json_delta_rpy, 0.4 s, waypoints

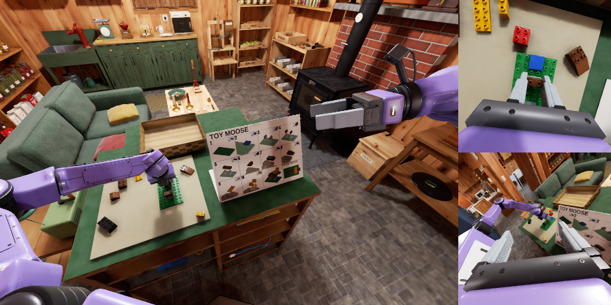R 490 -104 1314, -1 94 -33, 95 -10 -30, 94. L 510 383 905, 30 20 -93, 56 -83 0, 31. Base. Camera 130 18 1519, 70 15 -70, 21 -98 0

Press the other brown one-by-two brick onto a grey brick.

{"right": {"position": {"x": -0.4, "y": -0.3, "z": -0.2}}, "left": {"position": {"x": 0.2, "y": 0.1, "z": -8.1}, "rotation": {"roll": -0.5, "pitch": 0.6, "yaw": 0.1}, "grip": 0.00}, "base": {"forward": 0.1, "left": 0.0, "turn_left": 0.0}}
